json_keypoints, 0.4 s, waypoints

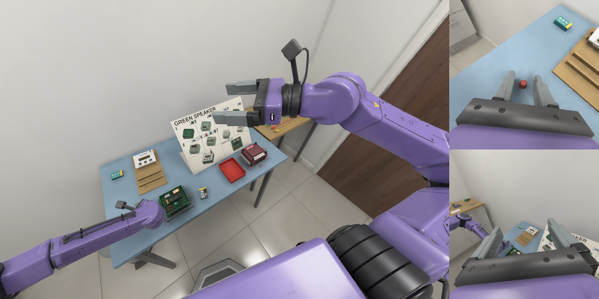R 419 -131 512, 59 78 -21, 81 -57 14, 94. L 481 273 26, 51 57 -65, 74 -67 0, 40. Base. Head -19 48. Camera 125 -26 696, 63 -22 -74, -33 -95 0
{"right": {"points": [349.1, -224.7, 537.2, 373.3, -98.2, 504.5, 465.6, -163.2, 520.3]}, "left": {"points": [420.1, 205.2, 103.6, 503.8, 253.1, 26.0, 458.9, 293.5, 26.0]}, "base": [0.0, 0.0, 0.000], "head": [-0.332, 0.837]}

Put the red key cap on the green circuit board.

{"right": {"points": [349.0, -224.8, 537.2, 373.2, -98.3, 504.5, 465.5, -163.3, 520.4]}, "left": {"points": [420.3, 204.9, 103.5, 491.3, 264.1, 25.9, 471.7, 281.8, 25.9]}}
